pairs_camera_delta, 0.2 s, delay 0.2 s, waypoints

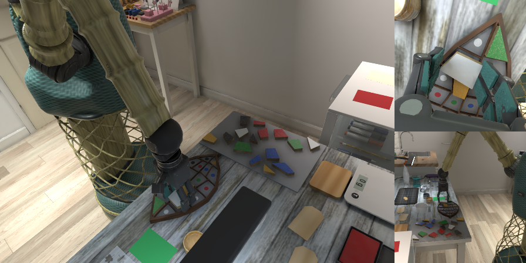R -52 184 736, 10 75 65, -76 -36 54, 61. Camera 668, -10 -75 -65

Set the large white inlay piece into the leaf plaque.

position x=+0 y=+8 z=+5 grip=-6
